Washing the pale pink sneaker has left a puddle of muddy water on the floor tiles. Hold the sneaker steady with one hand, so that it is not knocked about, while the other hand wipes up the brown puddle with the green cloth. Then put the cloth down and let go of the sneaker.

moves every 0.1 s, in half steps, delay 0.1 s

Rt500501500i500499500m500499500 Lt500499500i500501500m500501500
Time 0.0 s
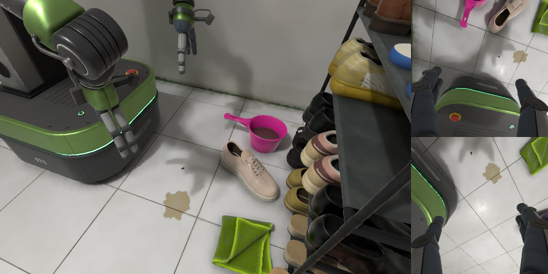C544 R450586343501600500566499425126t500425646i512574647m488574647e391491362 L488575416503600496487496401126t500575645i512426647m488426647e415491473

R513494497499510498500t500509500i500491500m500491500 L503496498499502498500t500495500i500505500m500505500
R534488491495524494500t500512500i500488500m500488500 L511492491498508497500i500505500m500505500
R559482484494538489500t500511500i500489500m500489500 L523486484495514494500t500495500i500505500m500505500
R575476479492550486500t500510499i500490499m500490499 L533480477495518491500t500495500i500504500m500504500
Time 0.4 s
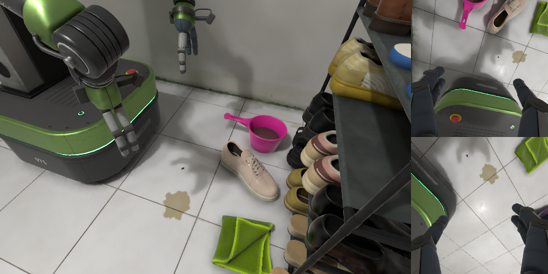C544 R453585342503600498559497419111t500435646i512563647m488563647e392491362 L489574415504600495484495401122t500571646i512431647m488431647e416491472

R585472476490558485500t500511500i500489500m500489500 L543474471493524488500t500495500i500505500m500505500
R588472476490560485500t500511500i500489500m500489500 L551470465492528486500t500496501i500503501m500503501
R591472476491560482500t500512500i500488500m500488500 L557468462490532485500t500487503i500510502m500510502
R593472475494560479500t500501500i500500499m500500499 L559466461489532483500t500496501i500503501m500503501
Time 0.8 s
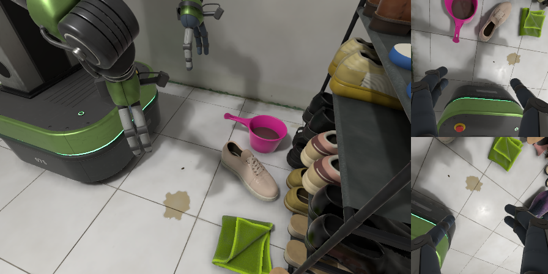C544 R468581337509599490528488405086t500448646i512551647m488551647e395491360 L497570410510599489470493405112t500565646i512436647m488436647e421492470

R590472475494560477500t500509500i500493500m500493500 L559466461489532483500t500491501i500507501m500507501
R590470475496560475500t500504500i500496500m500496500 L559466461489532483500t500506498i500496499m500496499
R590470475496558475500 L557466460492532483500i500496498m500496498
R591472476496558475500t500506499i500494500m500494500 L557466460493532482500i500495498m500495498
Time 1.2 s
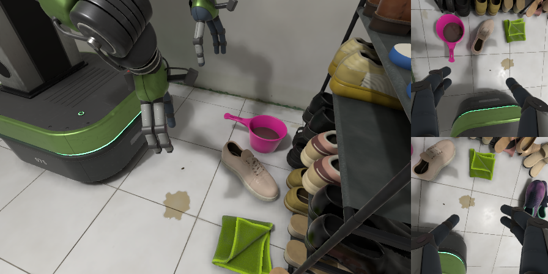C544 R485576333517597482490484402072t500455646i512545647m488545647e399490359 L507564402517596480451491413103t500560647i512440648m488440648e429491466

R589472477497558474500t500517498i500487499m500487499 L557466460494530479500
R591472476500558472500t500506500i500495500m500495500 L559466461494530479500
R590470475502556470500t500495500i500503500m500503500 L555468464494528479500
R590470475501556469500 L549470466493526482500
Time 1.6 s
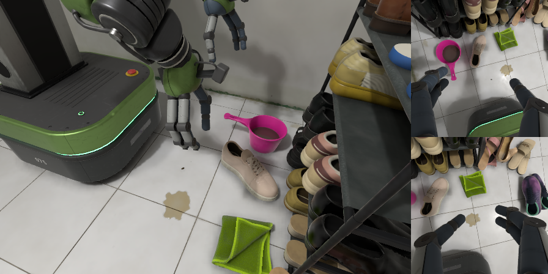C544 R501571328524594474454487412054t500465645i512536646m488536646e403490358 L518558395524593473435495425111t500564646i512436646m488436646e438490461

R584472477502552470500t500493500 L542476472496522485500
R573476480502546473500 L531480478496518488500
R553482486499534480500 L522486485498512491500
R528490493i500501500m500501500
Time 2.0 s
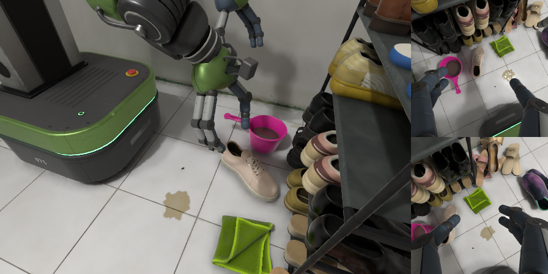C544 R516567324530590467428498430069t500456645i512542647m488542647e409488357 L525554390528590467425499434111t500564646i512436646m488436646e445488458

hold
hold
hold
hold
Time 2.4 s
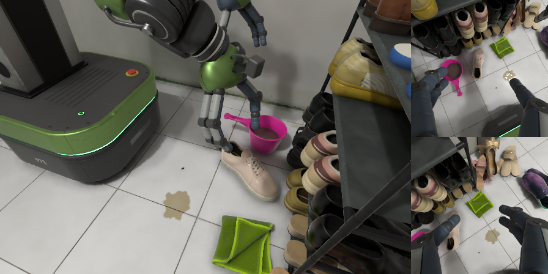C544 R518566323530588465425500434069t500456645i512543647m488543647e410488357 L526554390529590466424500435111t500564646i512436646m488436646e447488457

hold
hold
L498498501
R500498500502500499500
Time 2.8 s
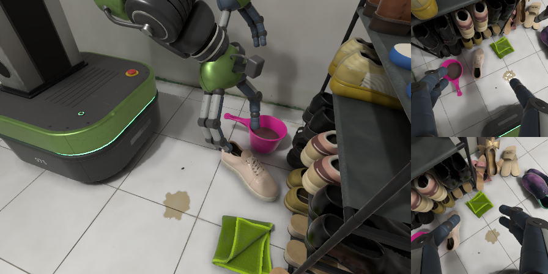C544 R518566323531588465425500434069t500456645i512543647m488543647e410488357 L526554390529590466424500435111t500564646i512436646m488436646e447488457

hold
hold
hold
hold
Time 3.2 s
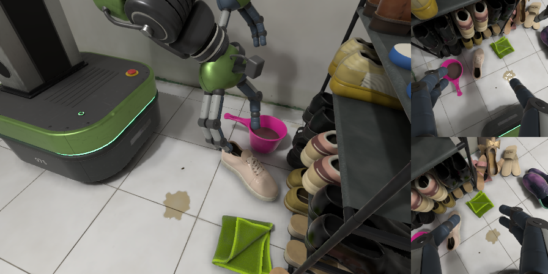C544 R518566323531589465425500434069t500456645i512543647m488543647e410488357 L526554390529590466424500435111t500564646i512436646m488436646e446488457

R498502501 L498502501
R498510501e503512500 L498510501e502512499
R498520501e502524499 L498520501e502522499
R500530500e500536500 L500532500e502534499
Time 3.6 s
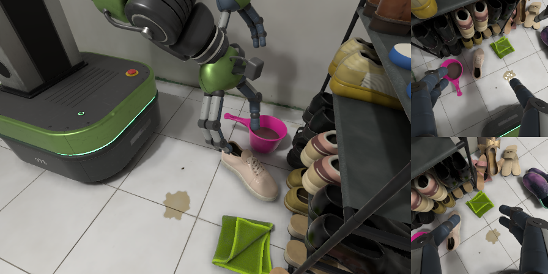C544 R518567323531589465425501434069t500456645i512543647m488543647e410488357 L526555390529590466424500435111t500564646i512436646m488436646e446488457

R500540500e502542499 L500540500e502542499
R500548500e503548500 L500548500e502548499
R498556501e504550499 L498556501e503550498
R498562501e506550498 L498560501e504550499
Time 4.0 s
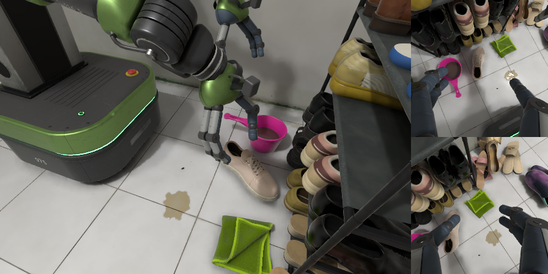C544 R518575323531589465425500434069t500456645i512543647m488543647e410495357 L526563390529590466424500435111t500564646i512436646m488436646e446495457

R498558501e504550499 L500556500e504550499
R500554500e504550499 L500554500e503550498
R500546500e502550499 L500548500e502550499
R500548500e502550499 L497548500e502550499
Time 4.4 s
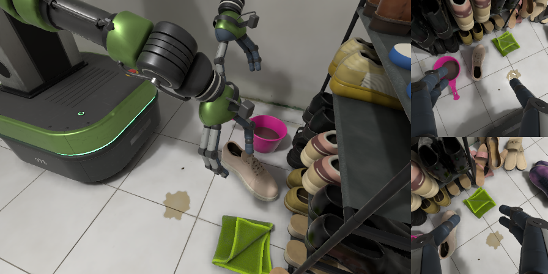C544 R518585323531589465425500434069t500456645i512543647m488543647e411504357 L526573390529590466424500435111t500564646i512436646m488436646e447504457

R498548501e502550499 L497550500e502550499
R498548501e502550499 L498548501e502550499
R500546500e500550500 L500546500e502550499
R500548500e502550499 L500548500e502550499
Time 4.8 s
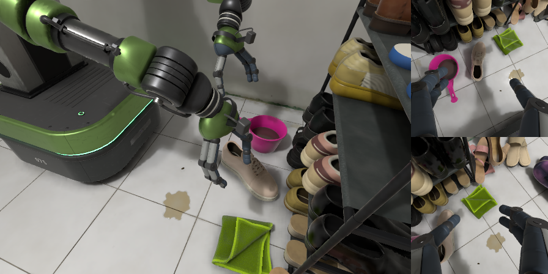C544 R518594323531589465425500434069t500456645i512543647m488543647e411513357 L526582390529590466424500435111t500564646i512436646m488436646e447513457

R500548500e502550499 L500550500e502550499
R500548500e500550500 L500548500e502550499
R498550501e502550499 L500550500e502550499
R498550501e502550499 L498550501e502550499
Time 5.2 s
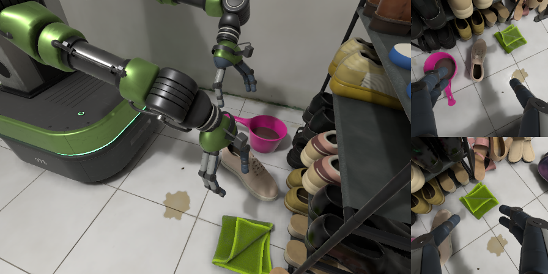C544 R518603323531589465425500434069t500456645i512543647m488543647e411522357 L526590390529590466424500435111t500564646i512436646m488436646e447522457

R498548501e500550500 L498548501e502550499
R500546500e500550500 L498546501e500550500
R500548500e502550499 L500548500e502550499
R500548500e502550499 L500548500e502550499
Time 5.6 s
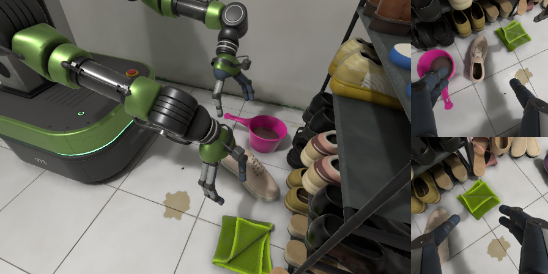C544 R518612323531589465425500434069t500456645i512543647m488543647e411531357 L526599390529590466424500435111t500564646i512436646m488436646e447531457

R500550500e502550499 L500550500e502550499
R500550500e502550499 L500550500e502550499
R500550500e502550499 L498550501e502550499
R500550500e502550499 L500550500e502550499
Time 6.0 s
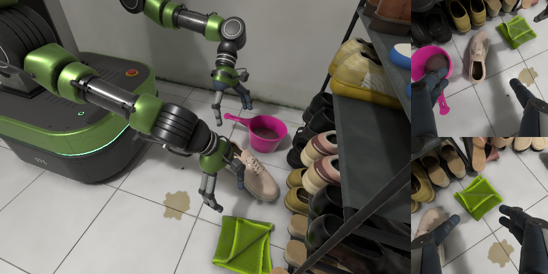C544 R518621323531589465425500434069t500456645i512543647m488543647e411539357 L526608390529590466424500435111t500564646i512436646m488436646e447539457

R498548501e500552500 L498548501e502550499
R498548501e500552500 L500548500e502550499
R498548501e500552500 L500548500e502550499
R500548500e502550499 L500550500e502550499
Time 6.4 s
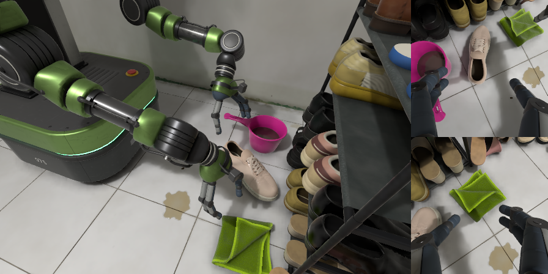C544 R518630323531589465425500434069t500456645i512543647m488543647e411548357 L526617390529590466424500435111t500564646i512436646m488436646e447548457

R500550500e502550499 L500550500e502550499
R500548500e502550499 L498548501e500550500
R500544500e500550500 L498544501e500550500
R500536500e496550501 L498538501e498550501
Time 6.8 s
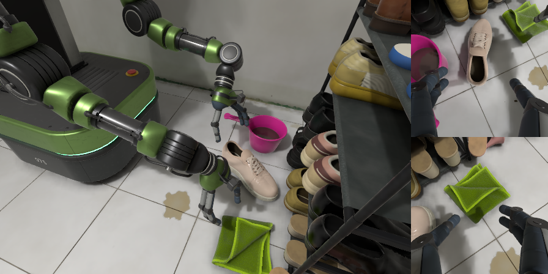C544 R518638323531589465425500434069t500456645i512543647m488543647e411557357 L526626390529590466424500435111t500564646i512436646m488436646e447557457

R500528500e496544501 L500528500e500542500
R499518498e498528501 L500518500e500528500
hold
R500502500
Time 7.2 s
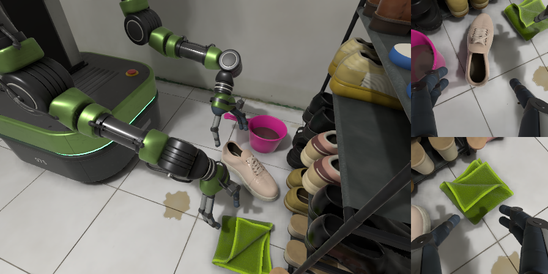C544 R518643323531589465425500434069t500456645i512543647m488543647e410565357 L526631390529590466424500435111t500564646i512436646m488436646e446565457

hold
hold
hold
R503520495 L503520495
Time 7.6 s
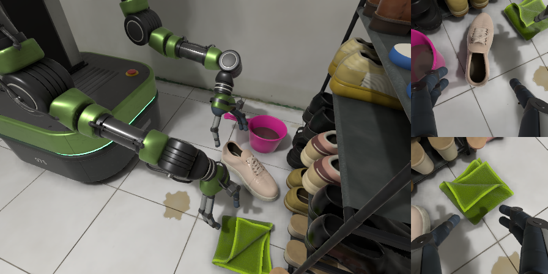C544 R518643323531589465425500434069t500456645i512543647m488543647e410565357 L526631390529590466424500435111t500564646i512436646m488436646e446565457

R508540488 L510542490500502500500
R512558483500500503500 L514562486
R515562480 L518570483500504500500
R512556486 L518576483
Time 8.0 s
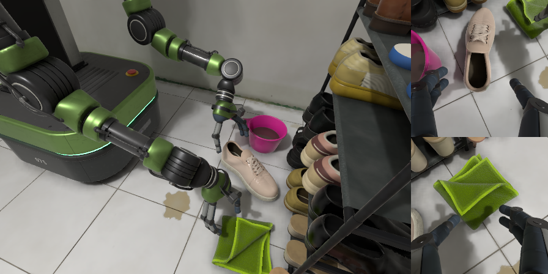C544 R520651321530589465425500434069t500456645i512543647m488543647e415564355 L528639388529590466423500436111t500564646i512436646m488436646e450564456

R507546489 L519576482499504498500
R503536495 L514564486
R500530497 L511548488
R500518500 L506528495
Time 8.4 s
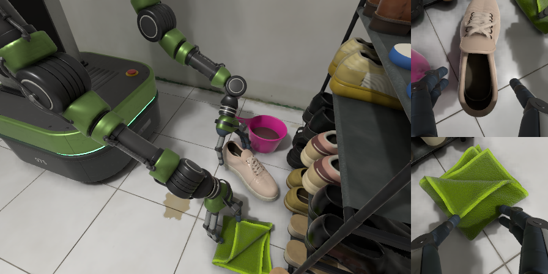C544 R521659319530589465425500434069t500456645i512543647m488543647e424560351 L531651385528589465422500437111t500564646i512436646m488436646e460559450

R500508500
hold
hold
Rt500499501
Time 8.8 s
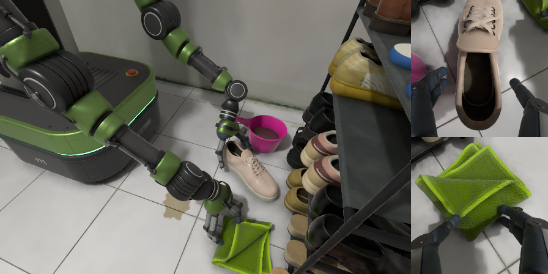C544 R521660319530589465425500434069t500457645i512543647m488543647e427558350 L531654385528589465422500437111t500564646i512436646m488436646e465556448

hold
hold
Rt500498500
L502498499
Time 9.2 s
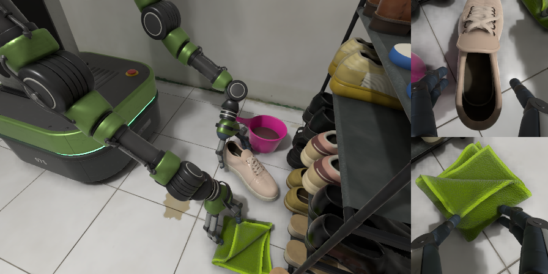C544 R521660319531589465425500434069t500457646i512543647m488543647e427558350 L531654385528589465422500437111t500564646i512436646m488436646e465556448

hold
hold
hold
R500502503t500504500i500496500m500496500 Lt500497500i500505500m500505500
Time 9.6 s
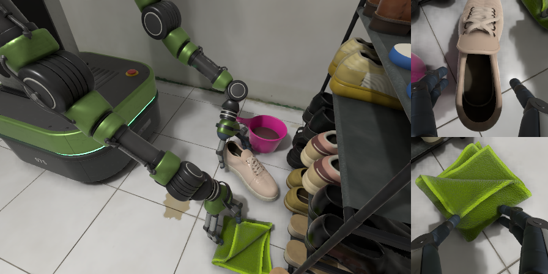C544 R521660319531589465425500434069t500456645i512543647m488543647e427558350 L531654384528589465422500437111t500564646i512436646m488436646e465556447

R501502504t500505500i500495500m500495500 Lt500496500
Rt500505500i500495500m500495500 Li500506500m500506500
R500502503t500505500i500495500m500495500 Lt500496499i500506500m500506500
Rt500505500i500495500m500495500 Lt500496499i500506500m500506500
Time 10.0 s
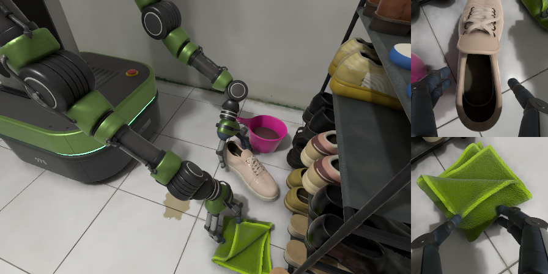C544 R522660320531589465425500434062t500459645i512539647m488538647e427558350 L531654385528589465422500437102t500561646i512442646m488442646e465556448

Rt500505500i500495500m500495500 Lt500496500i500506500m500506500
Rt500505500i500495500m500495500 Lt500494500i500506500m500506500
Rt500505500i500495500m500495500 Lt500494500i500506500m500506500
Ri500495500m500495500 Lt500495500i500506500m500506500
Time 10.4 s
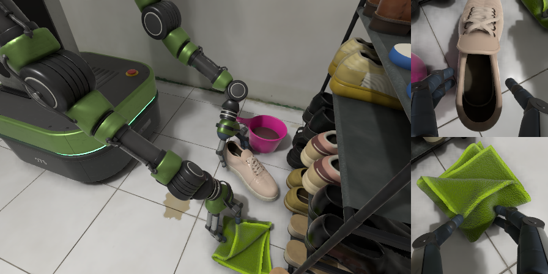C544 R522660320531589465425500434053t500463645i512534647m488533647e427558350 L531654384528589465422500437088t500555645i512449646m488449646e465556448

Rt500504501i500495500m500495500 Lt500495500i500506500m500506500
Rt500504501i500495500m500495500 Lt500494500i500506500m500506500
Rt500505500i500495500m500495500 Li500506500m500506500
Rt500505500i500495500m500495500 Lt500495500i500505500m500505500
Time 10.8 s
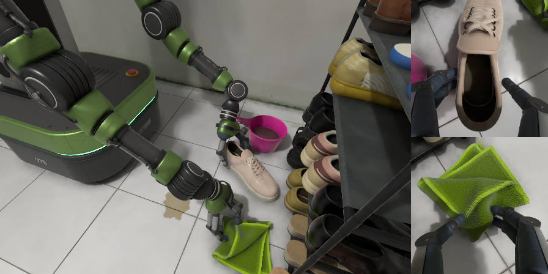C544 R522660320531589465425500434045t500466646i512529647m488527647e427558350 L531654384528589465422500437075t500548645i512456646m488456646e465556448

Rt500505500i500495500m500495500 Lt500495500i500500501m500505500
Rt500505500i500494500m500495500 Lt500495500i500499500m500505500
Rt500505500i500494500m500495500 Lt500499500i500501500m500501500
Rt500505500i500494500m500495500 Lt500488499i500511499m500509499
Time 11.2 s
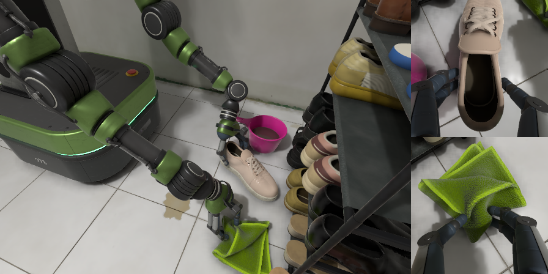C544 R522660320531589465425500434036t500470645i512524647m488522647e427558350 L531654384528589465422500437069t500544645i512457647m488459646e465556448

Rt500505500i500494500m500495500 Lt500476496i500519498m500518498
Rt500505500i500494500m500495500 Lt500468492i500525495m500525495
Rt500505500i500494499m500495500
Rt500505500i500493499m500495500 Lt500469492i500527495m500527495
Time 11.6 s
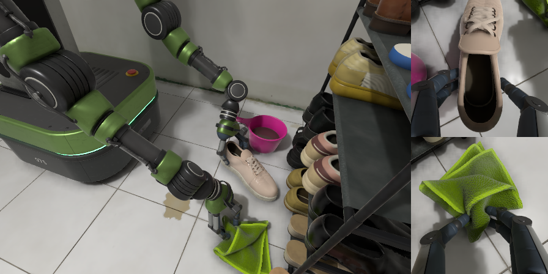C544 R522660320531589465425500434027t500473646i512518647m488516647e427558350 L531654384528589465422500437062t500540644i512461646m488461646e465556447

Rt500501500i500493499m500494500 L500498500498500501500i500526495m500527495
Rm500494500
Rt500499500i500494500m500494500
Ri500494500m500494500
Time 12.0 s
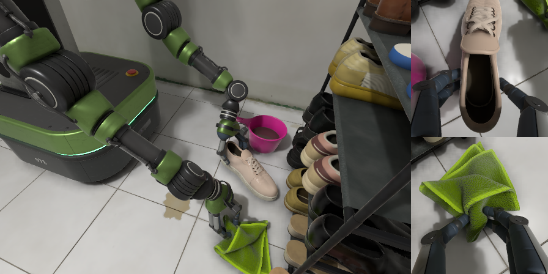C544 R522660320531589465425500434021t500474646i512514647m488511647e427558350 L531654384528589465422500437057t500538644i512463646m488464646e465556447

Ri500493499m500493499
Rt500501500i500492499m500493499
Rt500501500i500492499m500493499
Ri500492499m500494499
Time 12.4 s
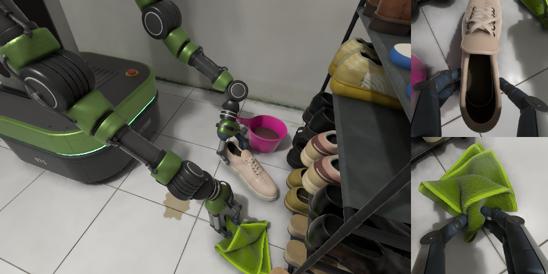C544 R522660320530589465425500434018t500473646i512510648m488506647e427558350 L531654384528589465422500437057t500538644i512464646m488464646e465556447

Rt500501500i500492499
Ri500496498m500497499
Rt500511497i500490495m500491496
R495494504501496502500t500522492i500482490m500483491
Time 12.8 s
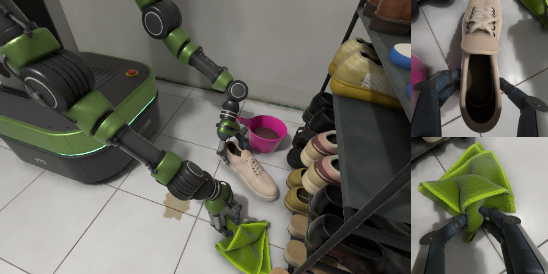C544 R522660320530589465425500434016t500472646i512507648m488503647e427558350 L531654384528589465422500437057t500538644i512464646m488464646e465556447

R491480505501492502500t500532486i500475486m500477486
R482462507502486503500
R473444508501480504500t500528488
R462440513501472504500
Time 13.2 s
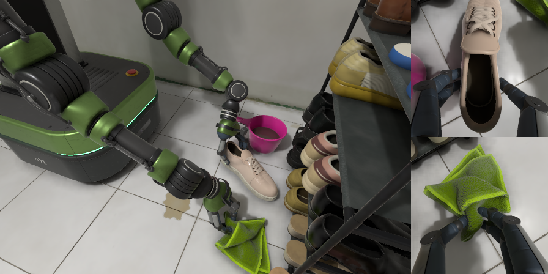C544 R520657321531589468429500430008t500476644i512504646m488500646e423560351 L531654384528589465422500437057t500538644i512464646m488464646e465556447

R445450518501466504500
R432466524501462504500
R422482527502460506500m500480488
R414492530502458506500
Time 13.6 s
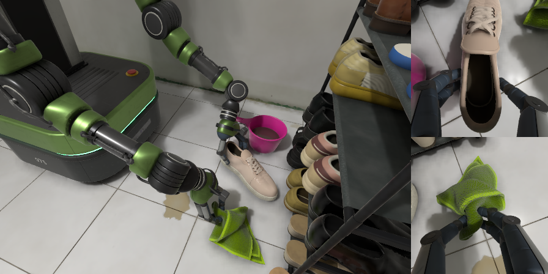C544 R510649324535590475444499417008t500476644i512504646m488500645e409565355 L531654384528589465422500437057t500538644i512464646m488464646e465556447

R411498533504456505500
R412502531504456505500
R417510530502458506500
R423520528502464506500
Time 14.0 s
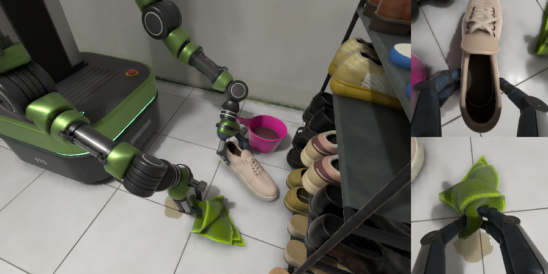C544 R495649330537592486467499405008t500476644i512504646m488499645e398568358 L531654384528589465422500437057t500538644i512464646m488464646e465556447

R430532525501470504500
R439540523502476503500
R442546520502480503500
R451544519502482503500
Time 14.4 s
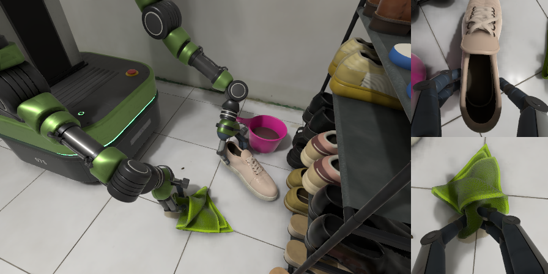C544 R483654334537593494484499401008t500476644i512503646m488499645e392569361 L531654384528589465422500437057t500538644i512464646m488464646e465556447

R458540515500484503500
R472528510500488503500
R484516505
hold
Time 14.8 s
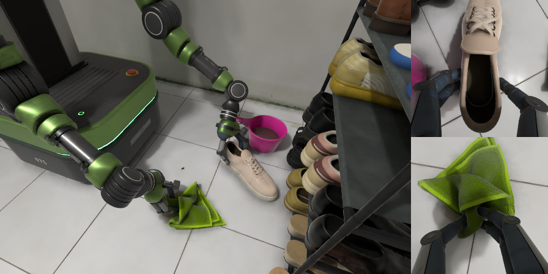C544 R477660336536593497493500400007t500476644i512503646m488499645e391569362 L531654384528589465422500437057t500538644i512464646m488464646e466556447

hold
hold
R512506508
R521506517
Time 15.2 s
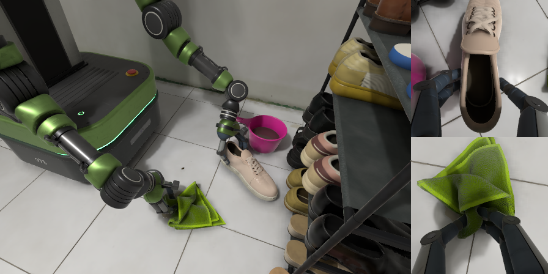C544 R477660337536593497493500400007t500476644i512503646m488499645e391569362 L531654384528589465422500437057t500538644i512464646m488464646e466556447

R506504531
R480504536
R455506518
R443506489
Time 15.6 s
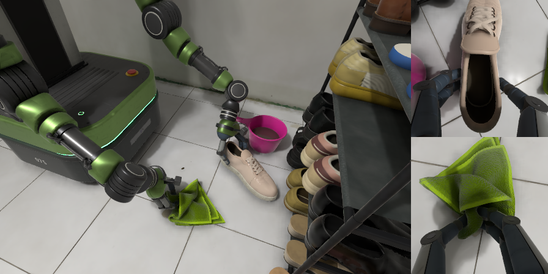C544 R477660341536593497493500400007t500477644i512503646m488499645e390569362 L531654384528589465422500437057t500538644i512464646m488464646e466556447

R452506456
R473504437
R506504431
R536504439 L500498500
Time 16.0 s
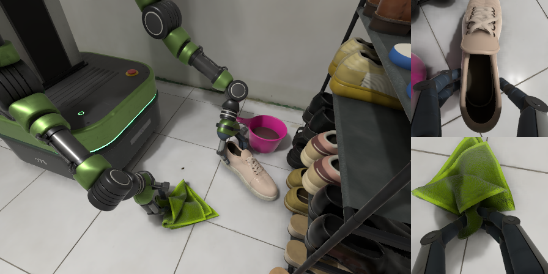C544 R470661334536593498494501400007t500476644i512503646m488499645e387569364 L531654385528589465422500437057t500538644i512464646m488464646e466556447

R559504461
R571504490
R567504523
R554504549
